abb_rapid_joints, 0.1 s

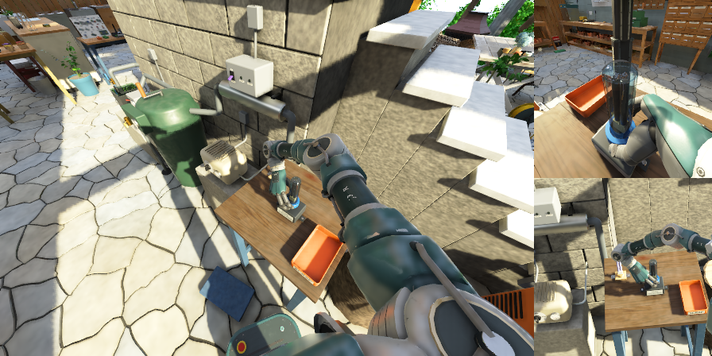R joints 79 20 -130 37 -47 106 62, 486 -258 79, -40 -43 -81, -75 66 2, 49, tips 16 15 124, 24 79 126, 6 79 126, -10 43 55, -22 42 51. Torso joints 769. Base. Camera 128 -28 688, 63 -21 -75, -32 -95 0
MoveAbsJ [79.3,20.4,-129.6,37.5,-46.7,105.5,62.3], vmax, fine, tool0;
g_MoveTo 48.9;
Set_thumb [16.4,15.1,124.1];
Set_index [23.9,78.6,125.6];
Set_middle [6.4,79.5,125.5];
Set_ring [-10.0,43.3,55.5];
Set_little [-21.8,41.5,51.1];
Set_torso [768.7];
Set_base [0.0,0.0,0.0];

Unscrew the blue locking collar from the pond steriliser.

MoveAbsJ [82.7,19.3,-132.1,48.7,-56.7,102.8,54.4], vmax, fine, tool0;
g_MoveTo 33.4;
Set_thumb [15.4,50.1,114.1];
Set_index [21.4,56.3,120.6];
Set_middle [6.1,58.1,118.7];
Set_ring [-10.2,43.6,55.2];
Set_little [-21.4,41.5,51.1];
Set_base [0.0,0.1,0.0];
